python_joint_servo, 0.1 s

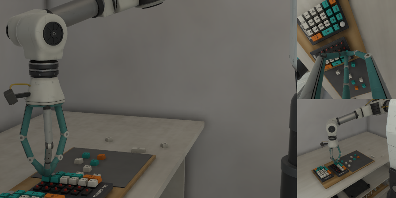R joints 80 20 -101 77 -97 73 -63, 540 2 53, 1 1 -100, 52 -85 0, 0, tips 0 -5 199, 4 3 199, -5 2 199. Torso joints 397. Base. Camera 138 891 399, 20 -96 -20, -98 -20 1
arm.servo_j([1.395, 0.351, -1.759, 1.337, -1.700, 1.275, -1.099])
arm.gripper.move(0.000)
arm.move_thumb(0.000, -0.005, 0.199)
arm.move_index(0.004, 0.003, 0.199)
arm.move_middle(-0.005, 0.002, 0.199)
torso.move(0.397)
base.move(0.000, 0.000, 0.000)

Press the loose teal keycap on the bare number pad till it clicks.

arm.servo_j([1.375, 0.343, -1.768, 1.314, -1.706, 1.261, -1.110])
arm.gripper.move(0.015)
arm.move_thumb(0.000, 0.009, 0.194)
arm.move_index(-0.014, -0.008, 0.191)
arm.move_middle(0.013, -0.008, 0.191)
torso.move(0.396)
